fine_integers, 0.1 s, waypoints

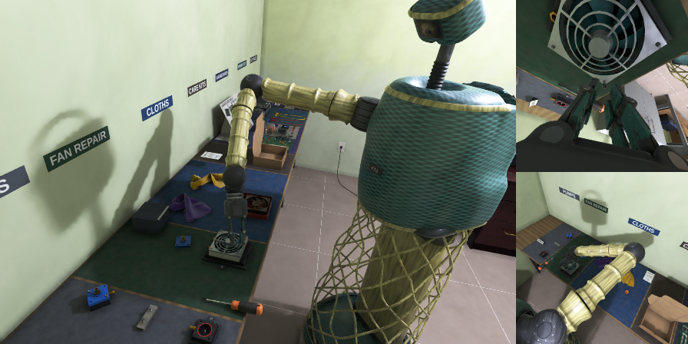R 654 -122 111, 10 52 -85, -98 19 0, 22. Base. Camera 941 659 858, -36 -80 -48, -92 38 6
65362,-12202,11124,-17001,20583,4814,2182,0,0,0

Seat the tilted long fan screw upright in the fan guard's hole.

65461,-11847,10496,-16936,20569,4854,2184,49,0,5
